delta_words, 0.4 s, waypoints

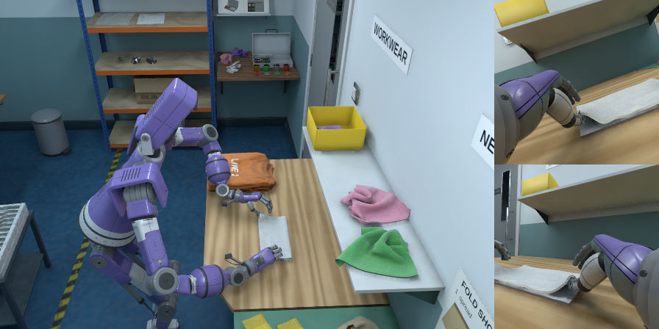R 112 1317 1297, 43 53 73, 75 -66 4, 30, tips 15 24 124, 21 69 125, 4 70 125, -12 70 122. L 94 1316 1550, 63 71 -31, -76 65 -4, 30, tips 15 -24 124, 21 -69 125, 4 -70 125, -13 -70 122. Base. Camera 2141, 0 56 83, 100 -1 0

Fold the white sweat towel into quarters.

R left 26 up 11 near 30 tipnear 4 ccw 5 close 1t500500500i500500500m500500501r500501500 L left 31 up 9 away 30 open 1t500500500i500500500m500500500r500500500
